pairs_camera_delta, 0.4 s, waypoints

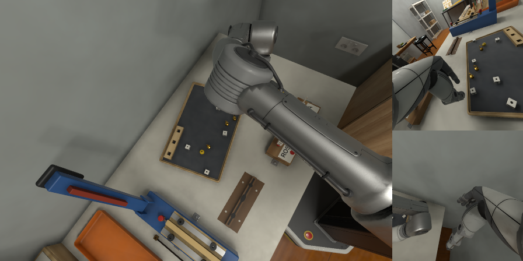R 226 -401 456, 13 34 93, -63 -70 34, 104, tips 9 -10 133, 25 112 135, 7 113 135, -11 113 131. L 190 -118 770, 0 35 94, -3 -94 35, 13, tips 15 -30 134, 16 -72 136, 7 -47 80, -11 -44 71. Camera 778, -13 -34 -93

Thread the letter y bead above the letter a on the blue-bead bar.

R: position x=+0 y=+0 z=+0 rotation rx=+0.0 ry=+0.0 rz=+0.0 index index_x=+0 index_y=+0 index_z=+0 | L: position x=-21 y=+9 z=+32 rotation rx=+1.6 ry=+3.5 rz=+10.8 grip=+1 thumb thumb_x=+0 thumb_y=+0 thumb_z=+0 index index_x=+0 index_y=+0 index_z=+0 middle middle_x=+0 middle_y=+0 middle_z=+0 ring ring_x=+0 ring_y=+0 ring_z=+0
